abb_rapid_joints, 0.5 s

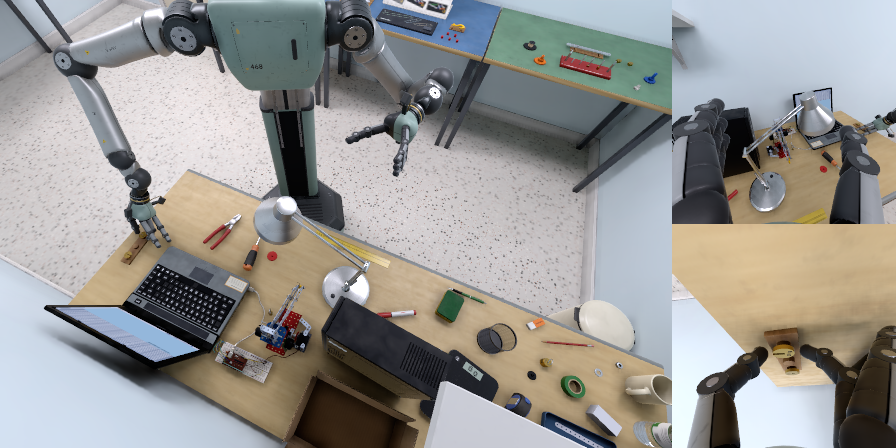R joints 3 82 -53 100 -13 -34 27, 412 -567 26, 44 -28 -85, 53 85 -1, 36, tips 0 -28 145, 23 101 131, 0 26 146, -23 102 130. L joints -6 38 39 135 -63 11 152, 482 245 494, 67 -73 -7, -74 -66 -13, 126, tips 0 76 145, 23 -74 147, 0 -74 147, -23 -74 147. Torso joints 822. Base. Camera 997 87 1073, -48 7 -88, 9 100 3
T_ROB_R: MoveAbsJ [3.0,81.5,-53.0,100.1,-12.7,-34.0,26.5], vmax, fine, tool0;
T_ROB_R: g_MoveTo 36.4;
T_ROB_R: Set_thumb [0.0,-27.9,144.9];
T_ROB_R: Set_index [23.0,101.0,130.7];
T_ROB_R: Set_middle [0.0,26.2,146.3];
T_ROB_R: Set_ring [-23.0,101.6,130.1];
T_ROB_L: MoveAbsJ [-5.6,38.3,38.8,135.5,-63.4,11.5,151.7], vmax, fine, tool0;
T_ROB_L: g_MoveTo 126.1;
T_ROB_L: Set_thumb [0.0,75.8,144.9];
T_ROB_L: Set_index [23.0,-74.1,146.5];
T_ROB_L: Set_middle [0.0,-74.1,146.5];
T_ROB_L: Set_ring [-23.0,-74.1,146.5];
Set_torso [821.8];
Set_base [0.0,0.0,0.0];

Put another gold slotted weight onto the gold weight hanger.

T_ROB_R: MoveAbsJ [3.2,84.6,-53.5,98.0,-13.1,-21.7,16.2], vmax, fine, tool0;
T_ROB_R: g_MoveTo 36.8;
T_ROB_R: Set_thumb [0.0,-28.2,144.9];
T_ROB_R: Set_index [23.0,102.5,129.2];
T_ROB_R: Set_middle [0.0,25.9,146.2];
T_ROB_R: Set_ring [-23.0,103.1,128.3];
Set_base [0.0,-0.1,0.0];
